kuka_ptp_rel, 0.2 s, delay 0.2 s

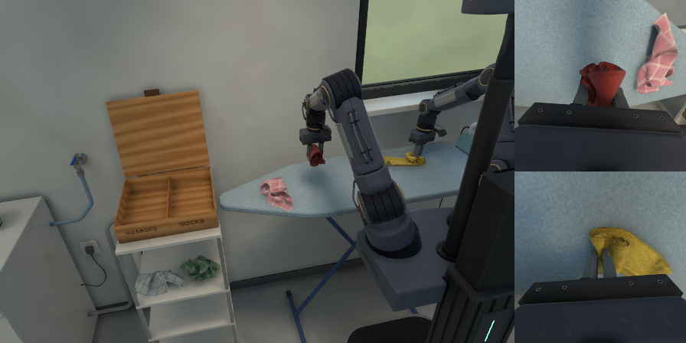R joints 5 45 1 82 -17 56 -13, 538 -225 902, -5 12 -99, -34 93 13, 8. L joints -10 23 -14 95 -16 62 5, 469 264 1022, 0 0 -100, 0 100 0, 30. Torso joints 539. Base. Camera -713 662 1745, 84 -12 -53, -18 -98 -7

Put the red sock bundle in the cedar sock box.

R: PTP_REL {A1 -3.13, A2 -1.21, A3 -1.62, A4 0.94, A5 -1.39, A6 -0.20, A7 4.58}
R: GRIP(7.2)
L: GRIP(30.0)
